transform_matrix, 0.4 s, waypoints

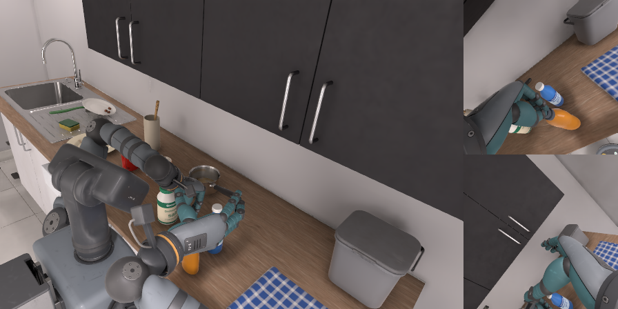R 220 -166 480, 72 69 -2, 69 -72 -1, 96, tips 15 -12 123, 21 106 124, 4 106 125, -13 106 121, -28 104 102. L 351 23 239, 2 -1 -100, -100 -2 -2, 0, tips 15 -42 124, 23 -49 125, 6 -49 124, -10 -40 60, -21 -39 55. Camera -140 -519 872, 66 56 -51, 68 -73 9
right matrix: 0.019 0.690 0.724 0.220 0.011 -0.724 0.690 -0.166 1.000 -0.006 -0.021 0.480; gripper: 0.096; thumb: 0.015 -0.012 0.123; index: 0.021 0.106 0.124; middle: 0.004 0.106 0.125; ring: -0.013 0.106 0.121; little: -0.028 0.104 0.102
left matrix: 0.019 -1.000 0.017 0.351 -1.000 -0.019 -0.011 0.023 0.012 -0.016 -1.000 0.239; gripper: 0.000; thumb: 0.015 -0.042 0.124; index: 0.023 -0.049 0.125; middle: 0.006 -0.049 0.124; ring: -0.010 -0.040 0.060; little: -0.021 -0.039 0.055

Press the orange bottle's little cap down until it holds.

right matrix: 0.021 0.690 0.724 0.220 0.011 -0.724 0.690 -0.166 1.000 -0.007 -0.023 0.480; gripper: 0.095; index: 0.021 0.107 0.124; middle: 0.004 0.107 0.125; little: -0.028 0.105 0.102
left matrix: 0.018 -1.000 -0.004 0.350 -1.000 -0.018 0.001 0.024 -0.001 0.004 -1.000 0.225; thumb: 0.016 -0.053 0.120; index: 0.022 -0.044 0.123; middle: 0.005 -0.046 0.122; ring: -0.010 -0.042 0.057; little: -0.021 -0.040 0.051
